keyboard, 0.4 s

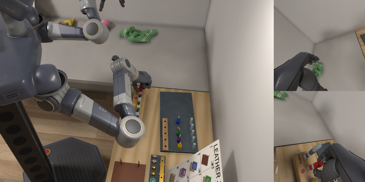R 21 926 910, 0 100 0, 84 0 54, 11, tips 15 28 124, 16 66 125, 7 44 69, -10 41 61, -22 40 55. L -125 660 1225, 0 100 0, -91 0 -40, 96, tips 15 12 123, 21 -106 124, 4 -106 125, -13 -107 122, -28 -104 102. Base. Camera 1041, 0 72 69, 100 0 0

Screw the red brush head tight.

R> d1 f1 w1 e1 middle -1 0 1 ring 0 -1 4 little 1 -1 3
